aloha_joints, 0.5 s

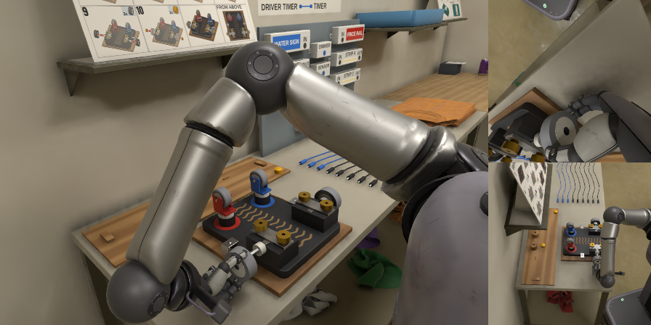R joints 124 -3 41 103 -62 -95 12, 356 -109 47, -30 -95 0, 25 -8 -97, 47, tips 13 9 104, 20 68 105, 5 70 105, -9 36 46. Torso joints 703. Base. Camera 154 268 426, 40 -82 -40, -91 -42 -5
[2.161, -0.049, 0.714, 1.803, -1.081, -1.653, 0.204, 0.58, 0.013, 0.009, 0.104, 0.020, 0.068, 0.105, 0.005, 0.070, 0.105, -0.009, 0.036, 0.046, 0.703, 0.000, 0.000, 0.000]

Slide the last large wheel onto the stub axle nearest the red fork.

[2.166, -0.041, 0.709, 1.805, -1.084, -1.652, 0.197, 0.40, 0.015, 0.035, 0.099, 0.019, 0.057, 0.104, 0.005, 0.056, 0.102, -0.009, 0.036, 0.046, 0.703, 0.000, 0.000, 0.000]
